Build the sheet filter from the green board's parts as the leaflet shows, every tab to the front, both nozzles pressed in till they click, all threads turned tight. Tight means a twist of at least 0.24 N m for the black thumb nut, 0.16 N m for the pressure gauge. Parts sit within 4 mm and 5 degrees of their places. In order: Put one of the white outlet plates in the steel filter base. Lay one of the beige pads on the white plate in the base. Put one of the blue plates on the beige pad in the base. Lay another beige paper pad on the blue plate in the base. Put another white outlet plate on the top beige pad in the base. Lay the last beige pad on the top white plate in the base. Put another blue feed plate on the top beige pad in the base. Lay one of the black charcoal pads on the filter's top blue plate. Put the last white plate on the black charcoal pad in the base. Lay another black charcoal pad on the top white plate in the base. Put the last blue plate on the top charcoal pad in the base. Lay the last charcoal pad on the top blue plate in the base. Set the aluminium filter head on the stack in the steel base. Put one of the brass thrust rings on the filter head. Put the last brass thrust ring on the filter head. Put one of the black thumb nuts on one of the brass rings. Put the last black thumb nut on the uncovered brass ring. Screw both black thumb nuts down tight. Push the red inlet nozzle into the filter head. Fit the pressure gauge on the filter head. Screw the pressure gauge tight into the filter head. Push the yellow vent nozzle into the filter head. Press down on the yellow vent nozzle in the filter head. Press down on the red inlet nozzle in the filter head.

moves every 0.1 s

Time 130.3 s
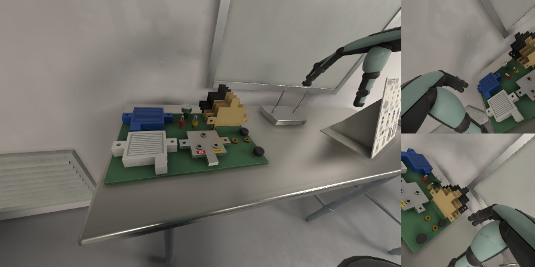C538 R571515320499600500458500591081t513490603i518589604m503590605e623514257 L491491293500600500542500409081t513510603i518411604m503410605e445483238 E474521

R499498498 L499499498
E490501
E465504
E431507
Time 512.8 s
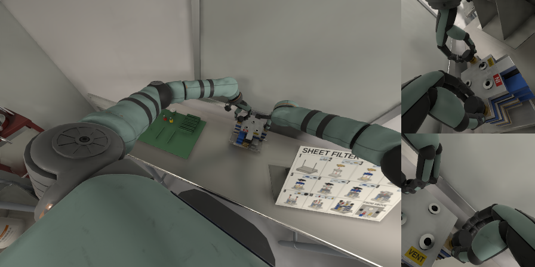C552 R584628358501600499541501591031t514518604i518562606m503563606e598554272 L553628372499600500400499492032t514482605i519439606m504438605e464571344 E533554

R501498497500455501500m500503499 L501498497500455499500i499496500
R501498498500456501500i500502500 L502498498500456500500
R500498499501457501500 L501498499500456500500
R500498499501458501500t500502500i500498500m500498500e492535497 L501498500501456500500t499497500i500502500m500501500
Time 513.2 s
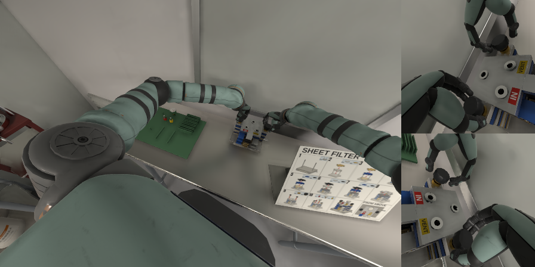C552 R584628358501600499484501599038t513514604i518565606m503565605e602560268 L553628371500600499422499438038t513486604i518435605m504435605e464569345 E533554

R501498498500462501500t500506500i500494500m500495500 L500499500501460500500t499494500i500505500m500505500
R501499497500468501500 L500498499501467500500i500505500
R498499498501480501500i500494500m500495500 L499498499501480501500t500495500i500506500m500505500
Rt500504500i500499500m500495500 L499498499500492501500t500501500i500506500m500504500
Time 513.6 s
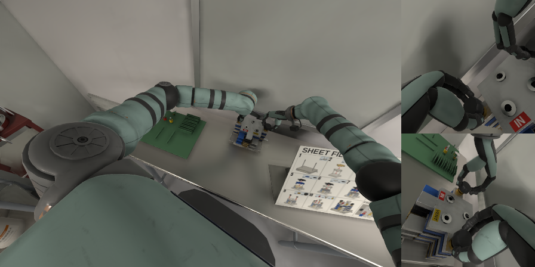C552 R584628358500600500436500576029t513519604i518560606m503561605e594568271 L553628371501600500466500406029t512481605i518440606m504439605e471571342 E533554

Rt500501500i500498500m500499500 Lt500501500i500506500m500502500
Rt500509498i499494498m500499499 Lt500494499i500503499m500501500
Rt501515496i499489497m500497498 L499499498t501487497i499507498m500503499
R500498498500510499500t501518495i499489497m500495498 L499499498500510500500t502481495i499511496m500505498
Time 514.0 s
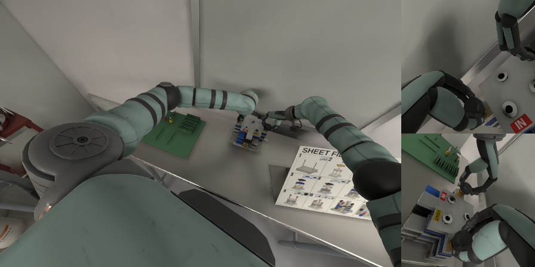C552 R584628358500600500435500576026t513520604i518559605m503560605e594568271 L554628371500600500468500405027t513481604i518442606m504440605e472572342 E533554

R500497498500522499500i500488497m500494498 L499499498500523500500m500506498
R500498498500532500500 L498499499500533500500i500513496m500507498
R500498499500539500500e514475497 L498498499500540500500
R500498498501542500500 L498499498500543500500t499483496
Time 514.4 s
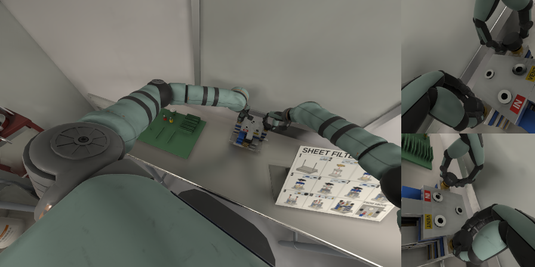C552 R584628358501600499475501597025t513521604i519558605m503560605e602562267 L553628371500600500429500430025t514479604i518442605m503441605e464570344 E533554

R500498498501542500500 L498499499500544500500
R500498499501543500500 L499498499500545500500
R500498499500545499500 L499498500500547500500
R501497499500545499500 L499498500500546500500
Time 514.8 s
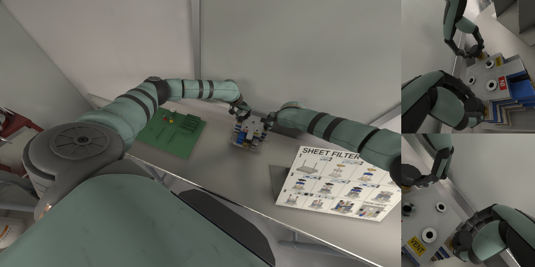C552 R584628358500600500539500592025t512521604i519559605m503560605e598555272 L553628371499600501400499491025t514479605i519442605m503441605e464569345 E533554

R501498499501539499500 L499498500499540499500
R500498498501529499500t501511497i498492498m501496499 L500498499499530499500t499489497i499508498m500504499
R500497498500515500500t500503500i500498500m500499500 L500498499500516499500t500497500i500502500m500501500
R500498498500501500500t500499500i500501500m500501500 L500498499500502500500t500501500i500499500m500499500
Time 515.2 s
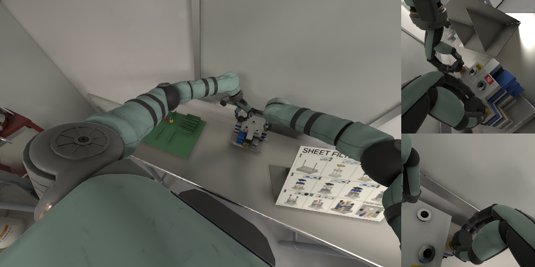C552 R584628358500600500573500568026t513521604i519559605m503560605e591557276 L553628371500600500406500534026t514480605i518442605m503441605e472572342 E533554

R501498497500486500500t500499500i500502500m500502500 L500498499500486501500t499501500i500499500m500498500
R500498497500473500500t500499500i500502500m500503500e518497491 L500499498500471501500t499502500i500498500m500498500
R500498498500461500500t499498500i500502500m500503500 L500499498501459500500t499502500i500498500m500497500
R500498498499455501500t499495500i500505500m500504500 L500498498501454499500t500506500i500495500m500495500
